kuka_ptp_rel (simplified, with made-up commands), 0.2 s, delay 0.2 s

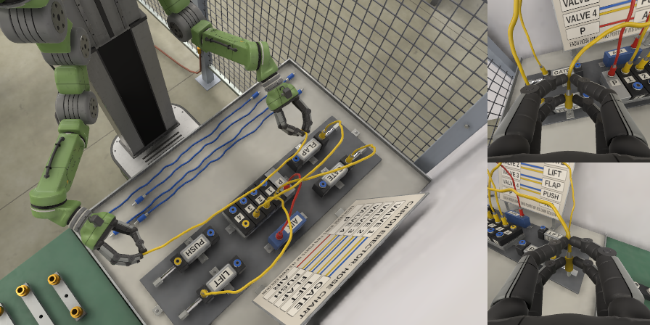R joints 41 -18 48 78 87 -83 41, 577 -356 174, 89 33 -31, 39 -90 17, 0, tips 18 -7 148, 18 9 148, -18 13 147, -18 -12 146. L joints 6 -32 54 90 26 -60 83, 601 214 156, 87 -5 -49, -16 -97 -19, 2, tips 18 9 148, 18 -9 147, -18 -12 146, -18 13 146. Torso joints 748. Base. Camera 881 -294 1159, -29 28 -91, 67 74 1

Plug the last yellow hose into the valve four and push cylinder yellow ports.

R: PTP_REL {A1 -0.24, A2 -0.19, A3 -1.04, A4 -0.67, A5 2.80, A6 2.32, A7 -0.06}
L: PTP_REL {A1 -4.80, A2 0.08, A3 -3.42, A4 -0.43, A5 -9.28, A6 12.10, A7 7.33}
L: GRIP(0.0)
